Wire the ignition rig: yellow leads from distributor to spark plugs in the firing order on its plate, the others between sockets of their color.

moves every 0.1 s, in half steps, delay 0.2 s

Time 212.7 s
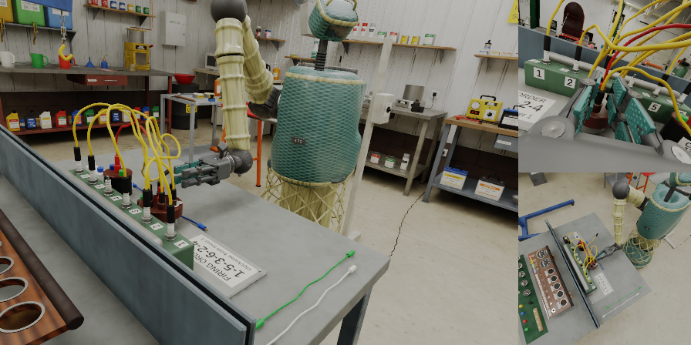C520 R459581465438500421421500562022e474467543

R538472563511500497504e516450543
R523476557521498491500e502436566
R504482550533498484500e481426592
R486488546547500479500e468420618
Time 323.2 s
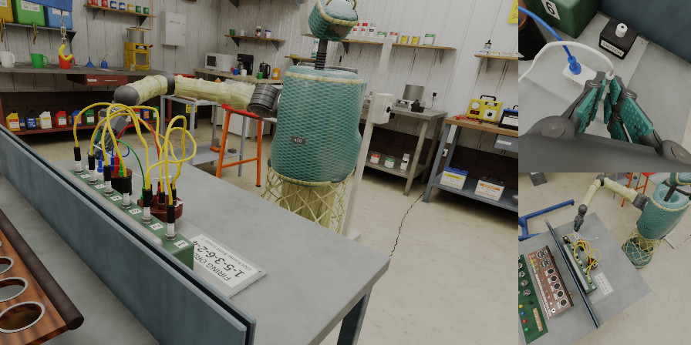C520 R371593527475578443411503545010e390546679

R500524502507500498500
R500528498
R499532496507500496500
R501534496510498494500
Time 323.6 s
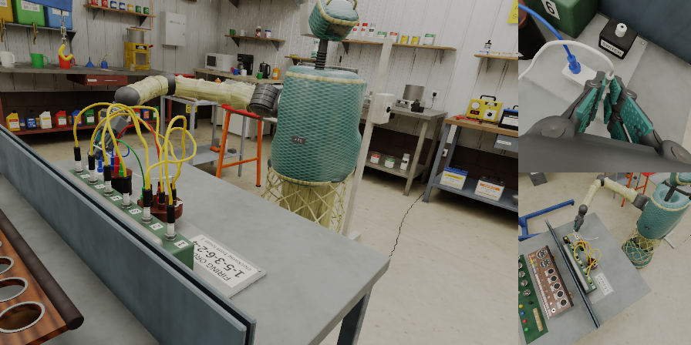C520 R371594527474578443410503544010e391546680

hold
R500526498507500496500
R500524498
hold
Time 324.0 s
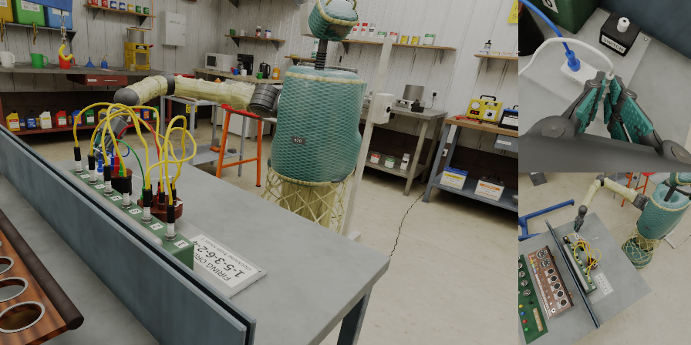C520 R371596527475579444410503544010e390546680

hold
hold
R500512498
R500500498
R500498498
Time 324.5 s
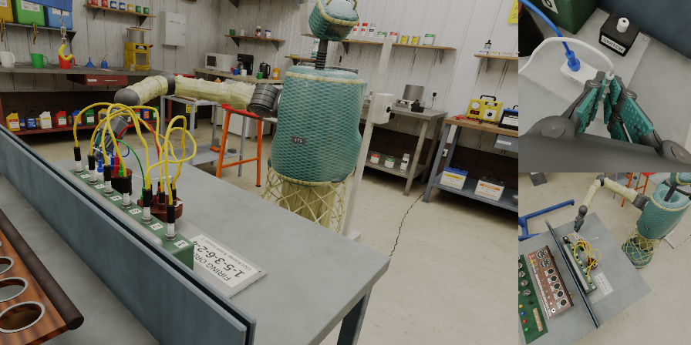C520 R371596527474579444411503545010e390546679

hold
hold
R500500498500500498510
R500500498500500498508
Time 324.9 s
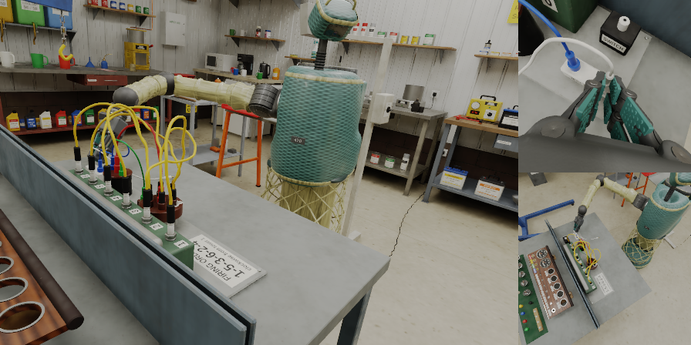C520 R370596527476580445410503544010e390545679

hold
hold
R502498500
hold
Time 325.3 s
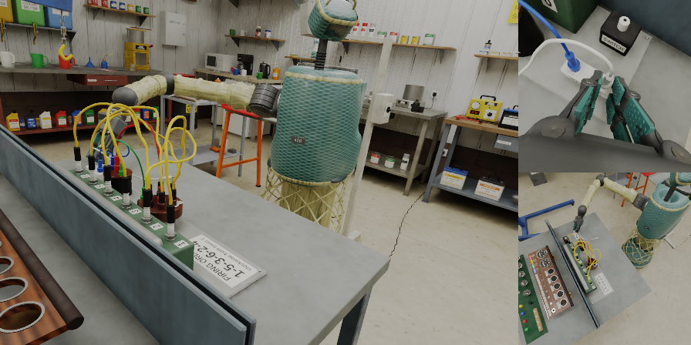C520 R370596527476580446411504544018e390545678

hold
R503492505
R506484510
R510472519
R514462524500500502500
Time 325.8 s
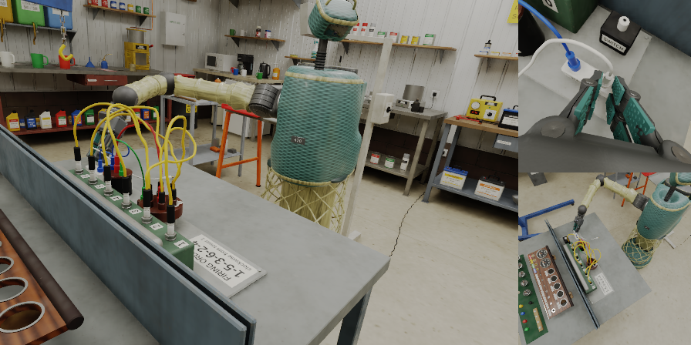C520 R371595528476581446411504544018e390545679

R519448532
R520440536
R521432538
R523432541502500499503
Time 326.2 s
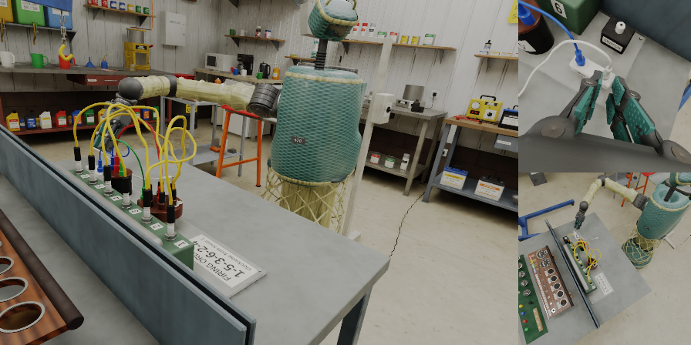C520 R374586534475580445411503545018e392549684

R530434543505502497500
R539444543507506498510
R559466542514512493500
R577488538521520489504
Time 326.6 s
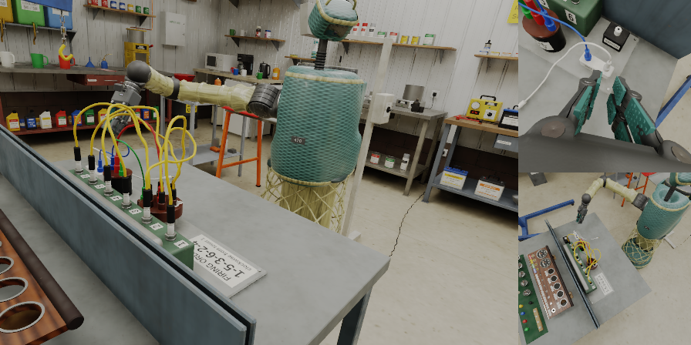C520 R379571543476581447411503546025e395553690

R593512526529526485500
R601532509532528481500
R604546489533530477500
R600556474533532475500
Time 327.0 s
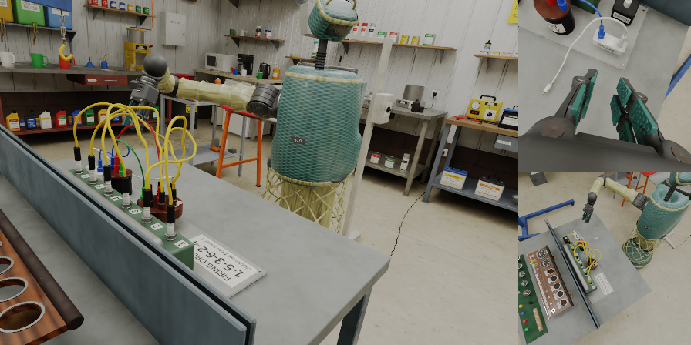C520 R397570550477591465420503560033e393549687

R587562460529530474500
R572568452525528475500
R554570450520524478500e486462400
R540570448515518483500e490478411
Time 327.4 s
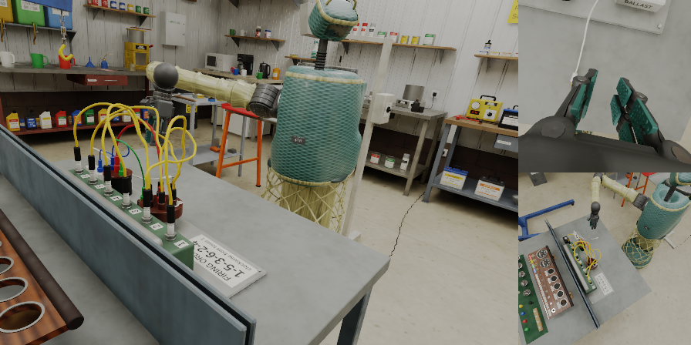C520 R416583543488599489436501576033e388533667

R528564456507510487500e495486431
R521552466504506493500
R514536477501504496500
R508522484500502498500
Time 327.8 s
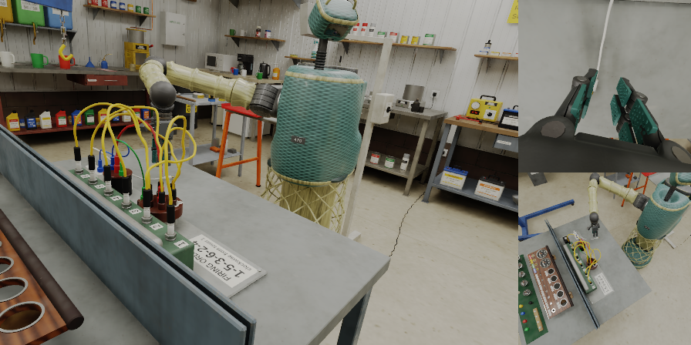C520 R424597534498600500445499583033e385527648

R504510493
hold
hold
R500512498498496500497
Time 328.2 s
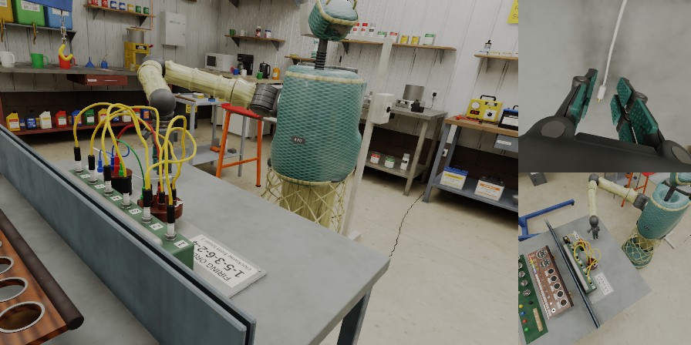C520 R425601531500600501446499584033e385526642

R499524498499494498500
R499530498500496500500
R500530500
R502524500
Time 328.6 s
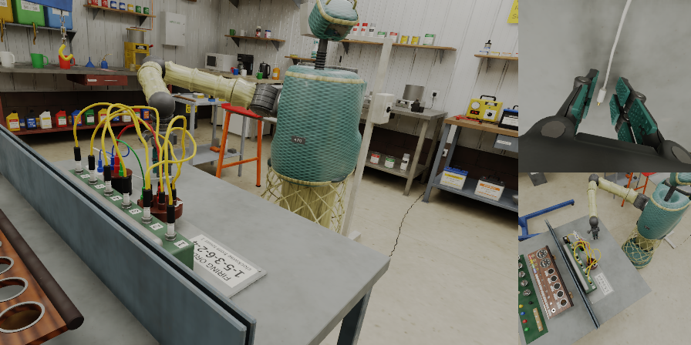C520 R425605531501600500444500583030e385526643

R502518500
hold
hold
R502506500500500498470
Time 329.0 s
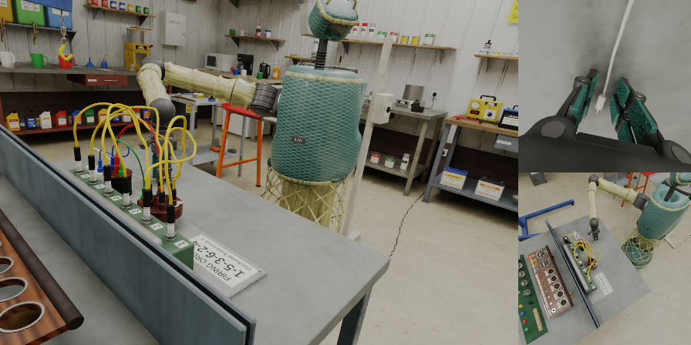C520 R425609531500600500443500582030e385527641

hold
hold
hold
R500504498
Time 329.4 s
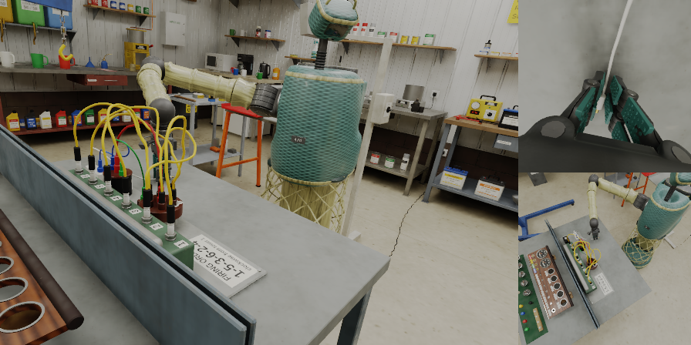C520 R425609531500600500443500582010e385527641

hold
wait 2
R500492498
R500478498
R502462499e500498506
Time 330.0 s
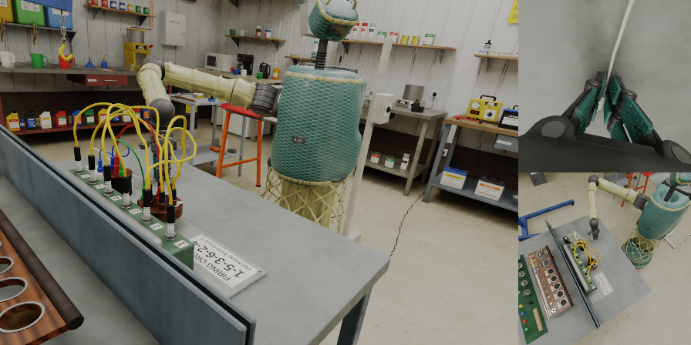C520 R425609531500600500443500582010e385527641

R502454500
R502470500
R500488500
hold
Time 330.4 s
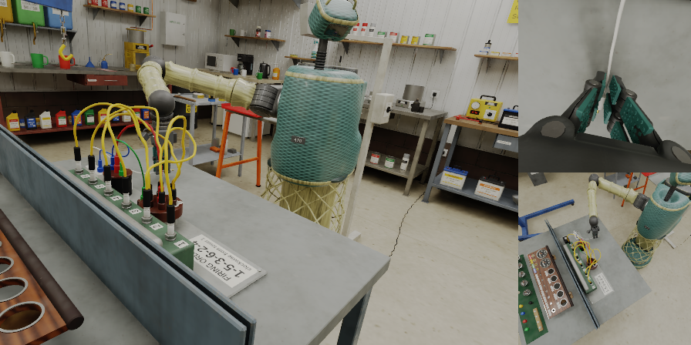C520 R425602530500600500443500582010e385527643

hold
R498488501497494503500
R491474504497488505500
R478458513494482507500
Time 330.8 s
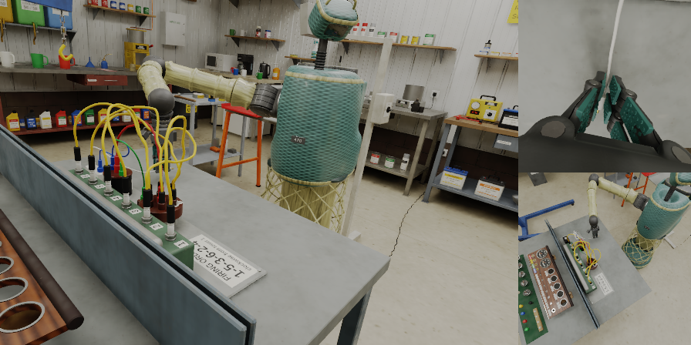C520 R425601531500600500443500582010e385526643

R464448520491474510500
R443444529488464514500
R427448537486458515500
R415452542482456514500
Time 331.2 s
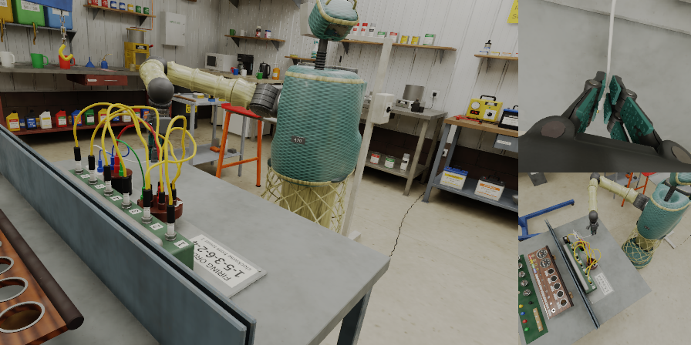C520 R418591534494600494430501571010e386527650

R404456544478454515500
R398462536473456516500
R397468525469458515500
R392472512465462514500
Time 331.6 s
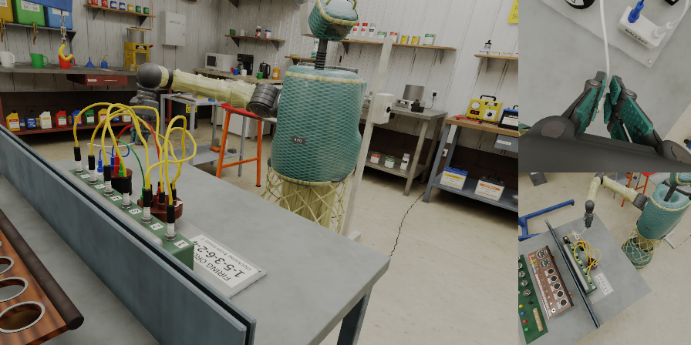C520 R398581543489596476410501544010e389538673

R388478500460466510500
R389482488456470509500
R396486478453472507500
R414492457449474506500
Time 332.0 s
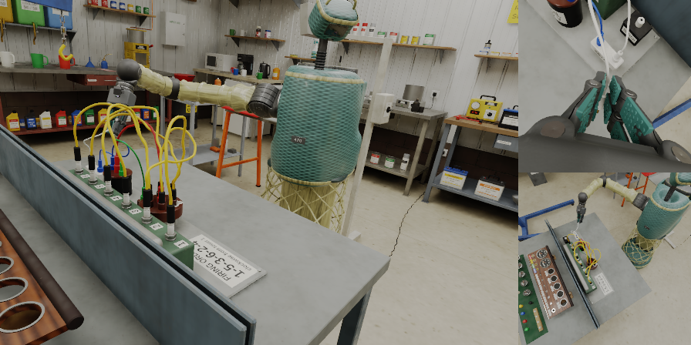C520 R375576545492585448401501517010e395553690

R431498437448476503500
R455502425452482500500
R475506421459488500500
R486508424463490499500
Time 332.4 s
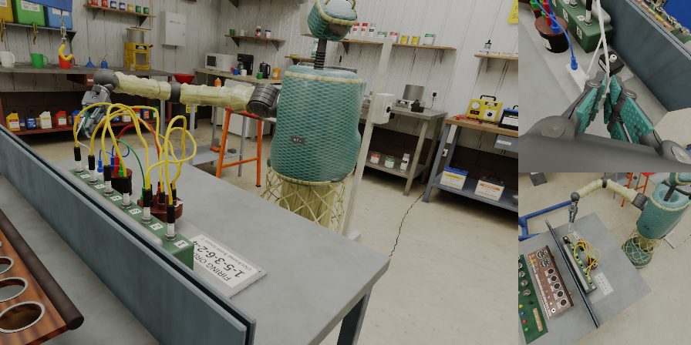C520 R356575536503561421400500497010e396557693

R495506431469492498500
R502506436476494498500
R506504437478494498500
R509506432480494497500
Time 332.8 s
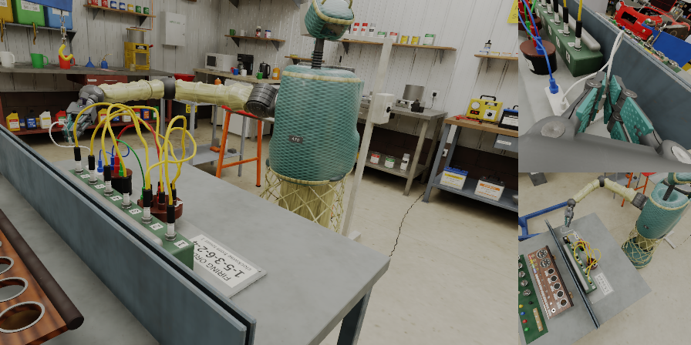C520 R351577521510539409401500489010e393551686

R515510425484494498500
R519510426486496498500e482484433
R516508436488498499500
R513508456492498498500
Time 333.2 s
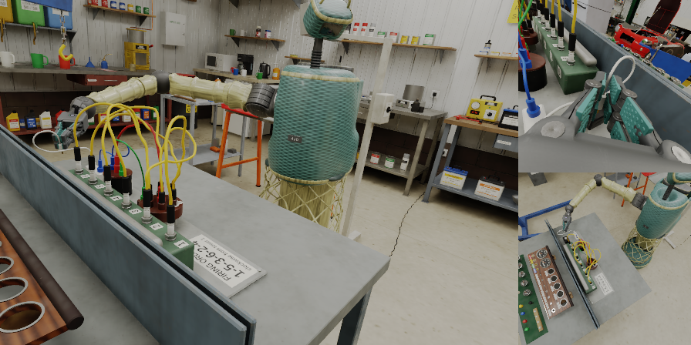C520 R352579506515526405401499484010e388541673

R509506471
R505506487498500500500
hold
hold
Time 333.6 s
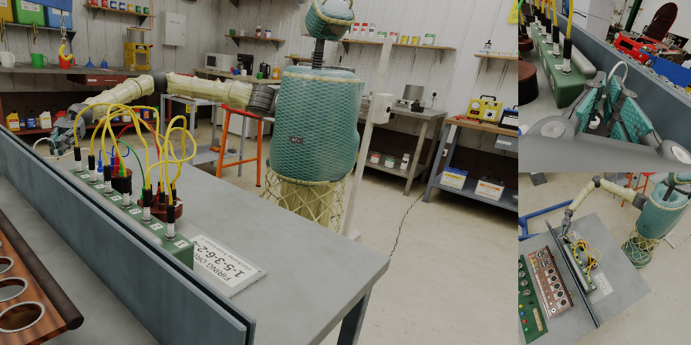C520 R355580497517521404401500483010e386540663

hold
hold
hold
R498500501
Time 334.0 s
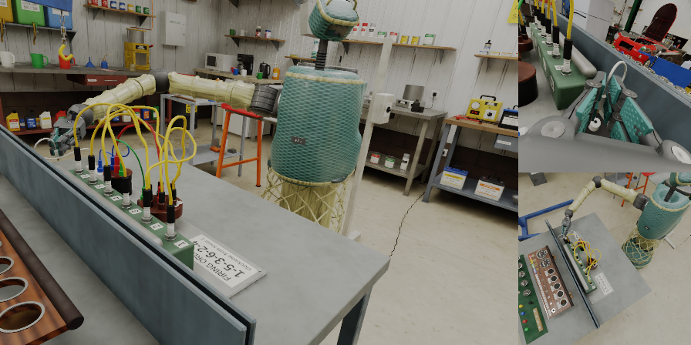C520 R355580497516521404401499483010e386541662

R500498500
R504498501
hold
hold
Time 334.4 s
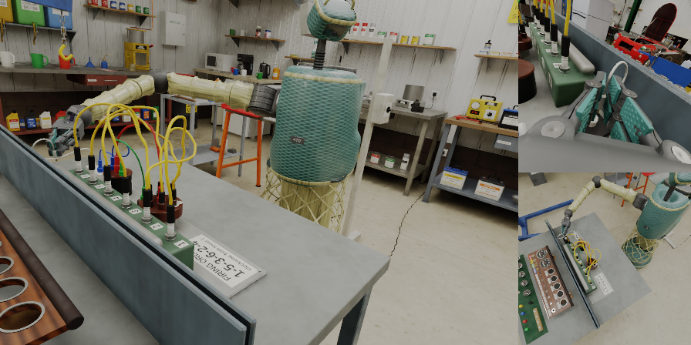C520 R353581498517520404401500483010e386541662

hold
hold
R502498499
hold
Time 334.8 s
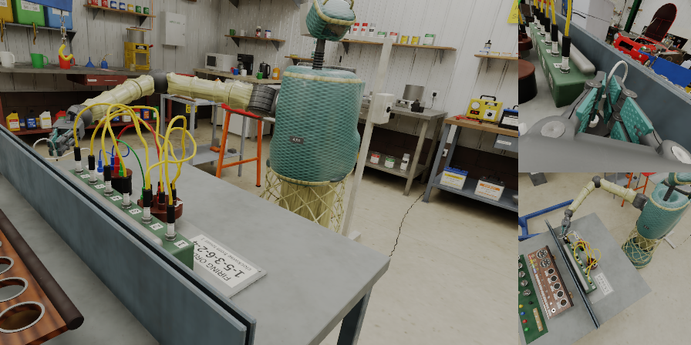C520 R354581498516520404401500483010e386541663

hold
R503504505488500499500
R501508511476500496500e500528508
R497512514470500495500e499528504
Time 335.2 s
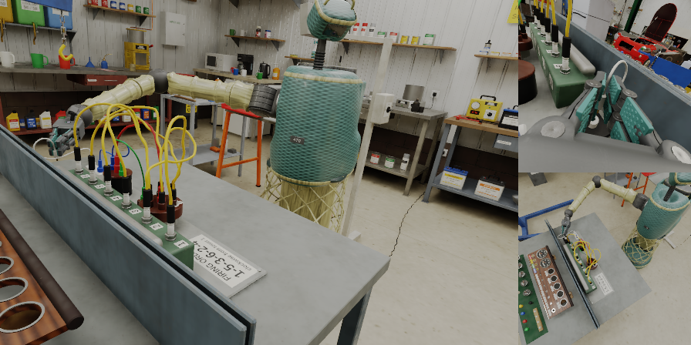C520 R354581497517519403401499483010e386541663

R495512511472500495500
R494520509482500497500
R497522503
R504520499
